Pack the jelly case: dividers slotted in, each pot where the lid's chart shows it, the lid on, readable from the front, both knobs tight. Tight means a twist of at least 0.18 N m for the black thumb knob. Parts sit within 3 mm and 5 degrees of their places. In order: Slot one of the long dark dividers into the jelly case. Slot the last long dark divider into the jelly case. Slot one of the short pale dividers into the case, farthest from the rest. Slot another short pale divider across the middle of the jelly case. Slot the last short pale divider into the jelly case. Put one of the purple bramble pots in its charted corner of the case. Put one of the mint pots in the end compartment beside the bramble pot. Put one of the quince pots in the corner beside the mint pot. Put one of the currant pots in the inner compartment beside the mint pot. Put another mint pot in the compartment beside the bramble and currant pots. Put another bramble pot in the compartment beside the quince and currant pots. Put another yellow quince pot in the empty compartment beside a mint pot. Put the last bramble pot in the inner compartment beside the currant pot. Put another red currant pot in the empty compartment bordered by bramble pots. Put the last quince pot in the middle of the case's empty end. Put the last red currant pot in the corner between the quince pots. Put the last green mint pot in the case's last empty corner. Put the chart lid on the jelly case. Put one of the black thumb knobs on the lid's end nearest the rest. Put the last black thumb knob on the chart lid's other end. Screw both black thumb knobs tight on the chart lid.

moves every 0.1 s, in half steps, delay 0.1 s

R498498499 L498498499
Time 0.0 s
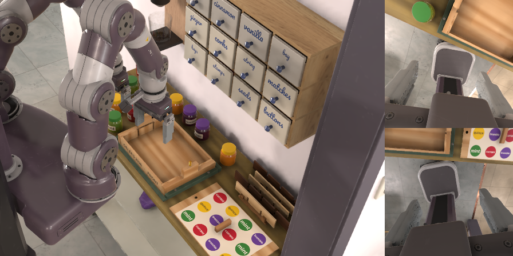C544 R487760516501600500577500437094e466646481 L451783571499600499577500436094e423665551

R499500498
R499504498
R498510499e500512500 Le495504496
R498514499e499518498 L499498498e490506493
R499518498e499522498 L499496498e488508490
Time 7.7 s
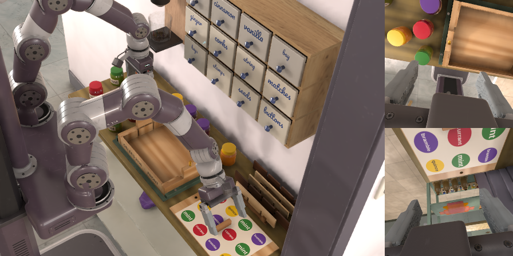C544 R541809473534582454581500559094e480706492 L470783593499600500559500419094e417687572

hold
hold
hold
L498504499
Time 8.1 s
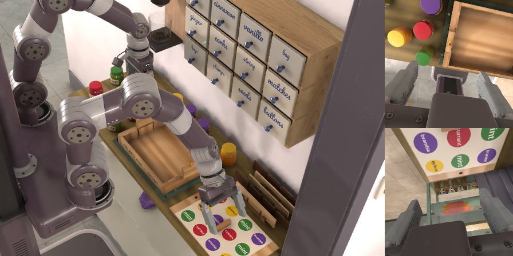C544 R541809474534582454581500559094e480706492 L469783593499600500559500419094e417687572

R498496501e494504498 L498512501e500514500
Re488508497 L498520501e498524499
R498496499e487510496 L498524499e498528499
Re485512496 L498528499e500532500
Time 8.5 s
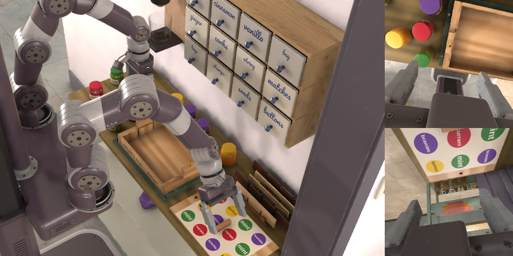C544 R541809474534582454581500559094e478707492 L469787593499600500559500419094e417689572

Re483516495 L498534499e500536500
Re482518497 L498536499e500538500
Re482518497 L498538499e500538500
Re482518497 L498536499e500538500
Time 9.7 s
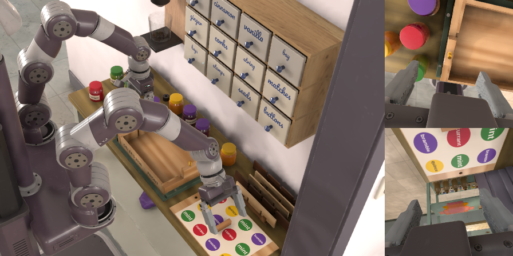C544 R541809474534582454581500559094e469716490 L470804593499600500559500419094e417708572

R508504508499500498460 L488504513500504500500
R521508521497500497460e529506514 L476508525500508500500e499502504
R541514539495500496465e549516526 L458514544500516500500
R558518554491500493500 L445520563500522500500
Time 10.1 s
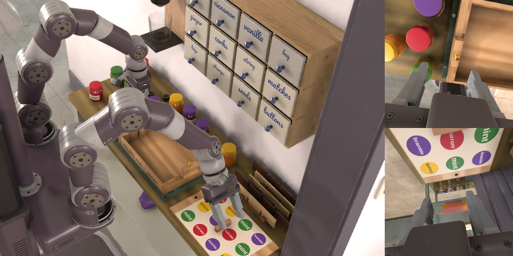C544 R545810477535581453581500559040e473717491 L466806597499600499555500417065e416708573

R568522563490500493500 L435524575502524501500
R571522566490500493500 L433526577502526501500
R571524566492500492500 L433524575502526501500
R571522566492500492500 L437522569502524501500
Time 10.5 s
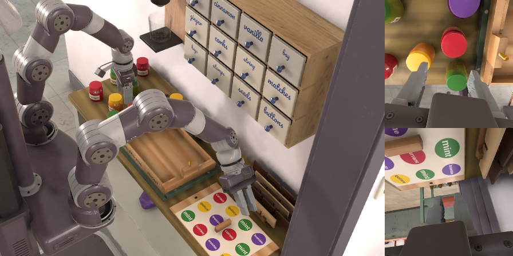C544 R560815491538576446581501558019e486726501 L453811613500600499539499408065e412708579

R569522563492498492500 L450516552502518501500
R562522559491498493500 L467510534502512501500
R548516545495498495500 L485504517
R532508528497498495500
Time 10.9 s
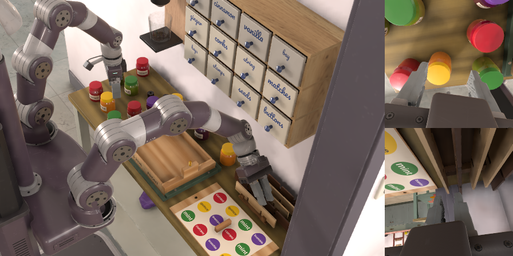C544 R574820504540571442581501558019e498739511 L444815623500600499527499404065e410710585

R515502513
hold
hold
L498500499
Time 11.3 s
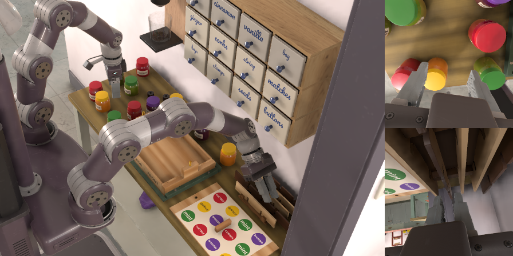C544 R577821506542569442581500559019e501744514 L444815623500600500527500404065e410710585

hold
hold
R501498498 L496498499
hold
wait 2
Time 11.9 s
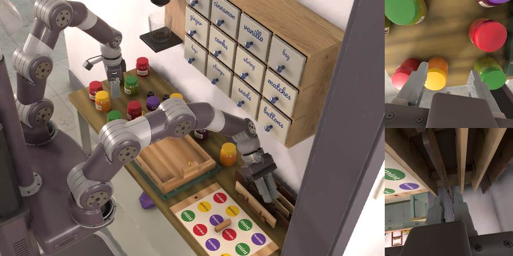C544 R577821506542569442581500559019e501744514 L443815623499600500528500404065e410710585

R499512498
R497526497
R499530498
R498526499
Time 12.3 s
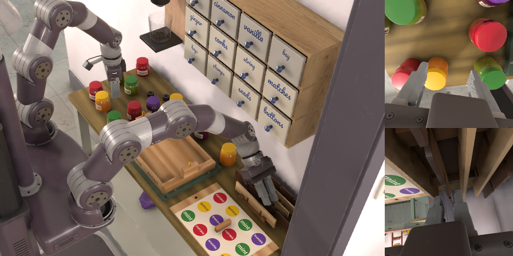C544 R577825506542569442581500559019e501745514 L443815623499600500528500404065e410710585

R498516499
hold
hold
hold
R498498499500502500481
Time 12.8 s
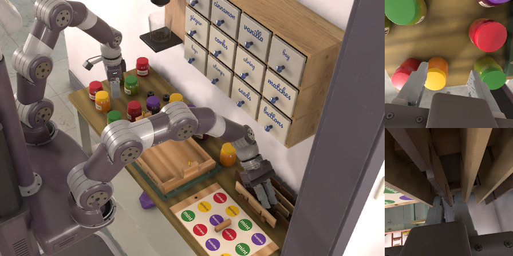C544 R577828506542569442581500559019e502748515 L443815623499600500528500404065e410710585

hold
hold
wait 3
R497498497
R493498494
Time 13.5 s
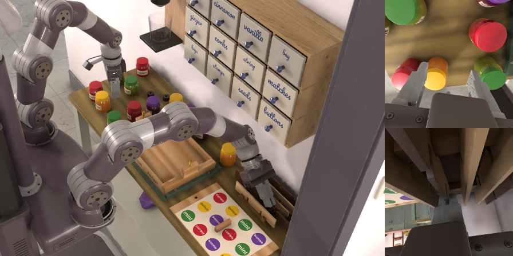C544 R577828506542569441581500558003e502748515 L443815623499600500528500404065e410710585

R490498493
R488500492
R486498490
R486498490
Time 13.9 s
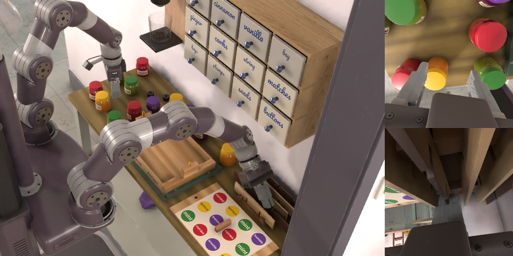C544 R575828505542569441581500558003e501746514 L443815623499600500528500404065e410710585

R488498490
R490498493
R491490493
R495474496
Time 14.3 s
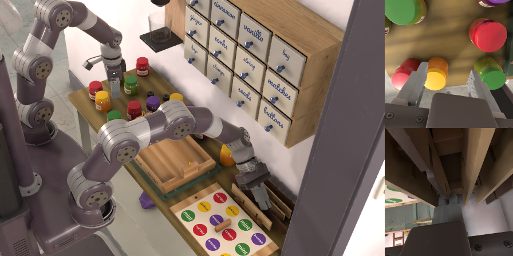C544 R573828503542569441581500558003e500745513 L443815623499600500528500404065e410710585

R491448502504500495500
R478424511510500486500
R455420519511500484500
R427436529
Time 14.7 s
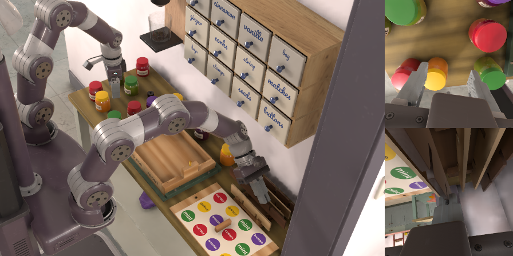C544 R571818504546569444581494559003e495737511 L444815623499600500528500404065e410710585

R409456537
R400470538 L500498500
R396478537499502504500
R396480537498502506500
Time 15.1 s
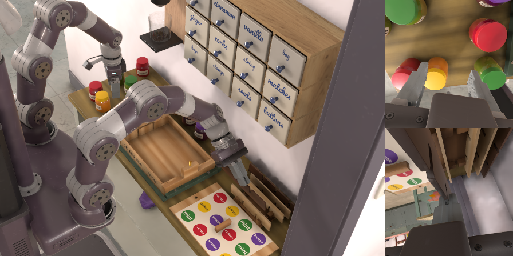C544 R553807512549568446580489559003e480726511 L443815623499600500528500404065e410710585

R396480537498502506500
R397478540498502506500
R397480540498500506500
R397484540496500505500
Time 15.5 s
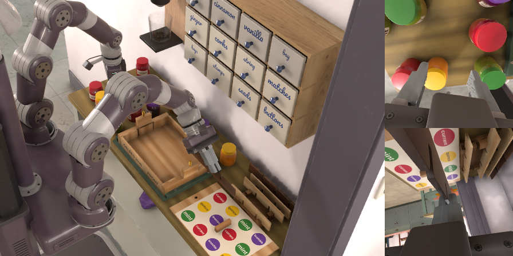C544 R531803520547569445581492559003e468720512 L443815623499600500528500404065e410710585

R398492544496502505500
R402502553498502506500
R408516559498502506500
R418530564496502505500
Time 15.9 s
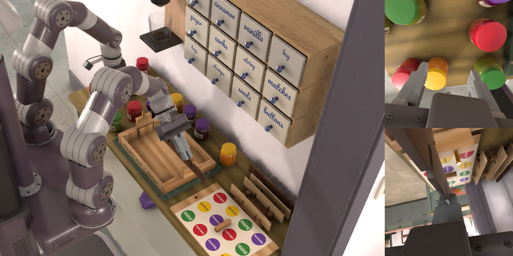C544 R510801530545569443581495559003e459719515 L443815623499600500528500404065e410710585

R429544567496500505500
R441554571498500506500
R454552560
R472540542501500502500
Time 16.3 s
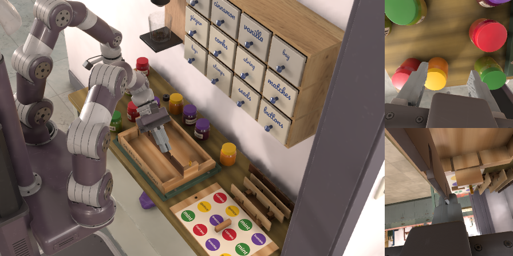C544 R493811547543568441581500558003e455728531 L443815623499600500528500404065e410710585

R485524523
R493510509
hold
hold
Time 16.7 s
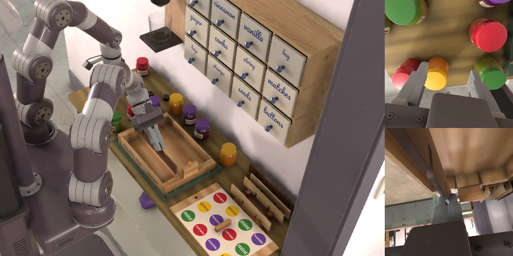C544 R490816551542569441581500558003e454731534 L443815623499600500527500404065e410710585

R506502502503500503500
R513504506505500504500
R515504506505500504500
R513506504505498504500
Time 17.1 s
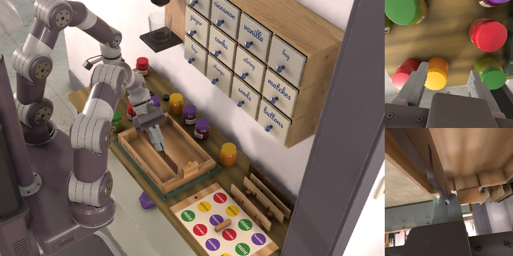C544 R491816552541571443581500558003e455731534 L443815623499600500528500404065e410710585

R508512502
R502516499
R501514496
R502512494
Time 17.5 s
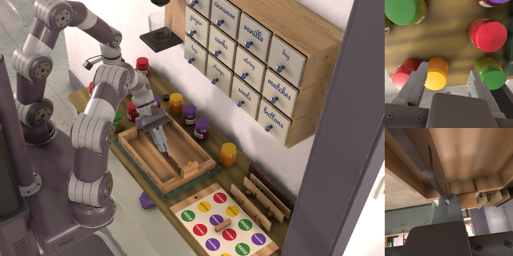C544 R493819553540573444581500559003e457732535 L443815623499600500528500404065e410710585

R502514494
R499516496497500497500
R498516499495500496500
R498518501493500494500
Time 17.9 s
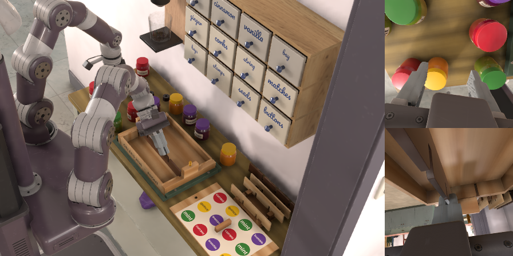C544 R494822552541572444581500559003e457734536 L443815623499600500528500404065e410710585

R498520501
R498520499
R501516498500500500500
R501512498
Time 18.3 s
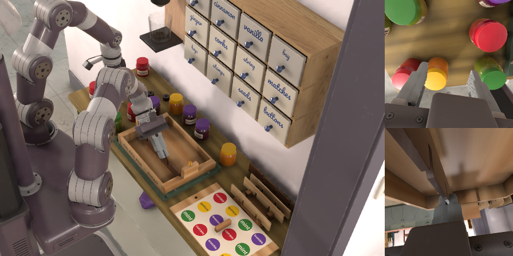C544 R493827553543569441581500559003e457738540 L443815623499600500528500404065e410710585

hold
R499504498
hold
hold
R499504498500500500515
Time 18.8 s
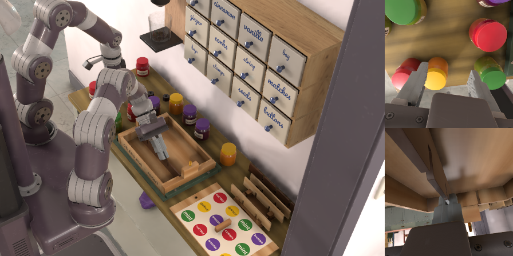C544 R494828553543569441581500559003e457739540 L443815623499600500528500404065e410710585

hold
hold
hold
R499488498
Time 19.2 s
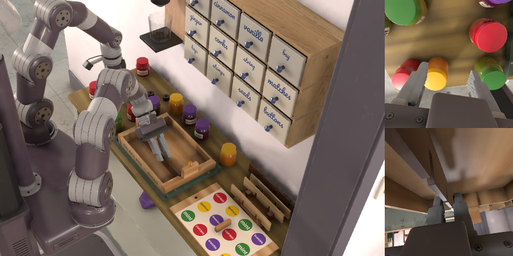C544 R493829553543569441581500559018e457740540 L443815623499600500528500404065e410710585

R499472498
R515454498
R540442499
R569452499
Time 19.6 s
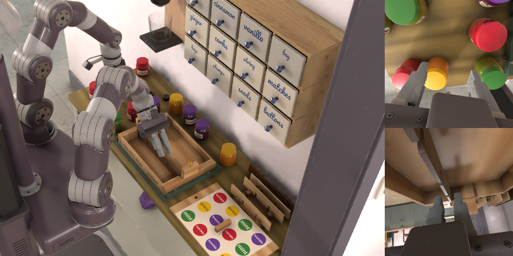C544 R497820553543569441581500559018e458735537 L443815623500600500528500404065e410710585

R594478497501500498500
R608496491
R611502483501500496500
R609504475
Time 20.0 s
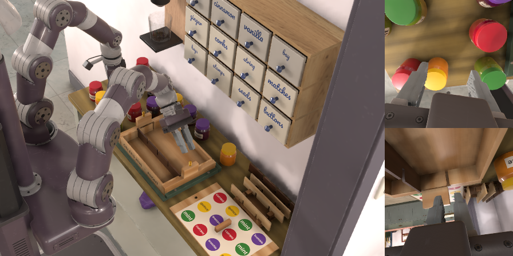C544 R516817552542569441581500558018e466736536 L443815623500600500528500404065e410710585

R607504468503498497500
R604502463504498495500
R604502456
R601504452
